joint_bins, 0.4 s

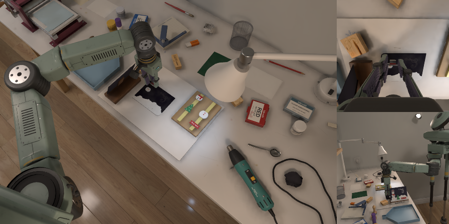R joints -45 99 87 97 82 90 148, 755 -40 815, 3 -2 -100, -36 -93 1, 25. Torso joints 566. Base. Camera 246 -323 1635, 43 19 -88, 34 -94 -4

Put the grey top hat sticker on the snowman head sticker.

126 128 128 129 129 128 130 32 128 128 128 128
